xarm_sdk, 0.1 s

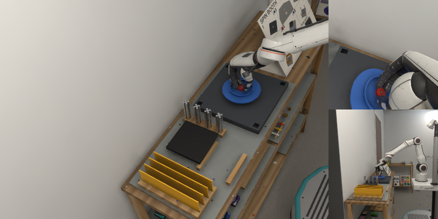R 627 71 86, 0 1 -100, 94 -35 0, 14, tips 14 48 175, 34 81 177, 8 85 178, -15 61 80, -31 60 73. Base. Camera 158 1031 1159, 47 -48 -74, -81 -57 -15
arm.set_servo_cartesian([627.0, 71.0, 86.3, -179.8, -0.6, 69.2])
arm.set_gripper_position(85)
arm.move_thumb(13.9, 48.0, 175.5)
arm.move_index(33.7, 81.0, 177.4)
arm.move_middle(8.0, 84.8, 177.5)
arm.move_ring(-14.8, 61.0, 79.6)
arm.move_little(-31.3, 59.7, 72.6)
base.move(0.0, 0.0, 0.0)

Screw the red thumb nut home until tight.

arm.set_servo_cartesian([624.6, 70.1, 76.9, -179.3, -0.2, 64.9])
arm.set_gripper_position(0)
arm.move_thumb(24.7, 79.9, 163.7)
arm.move_index(30.3, 66.4, 171.9)
arm.move_middle(7.6, 68.6, 170.5)
arm.move_ring(-15.1, 61.5, 79.2)
arm.move_little(-30.7, 59.6, 72.7)
base.move(0.0, -0.1, 0.0)
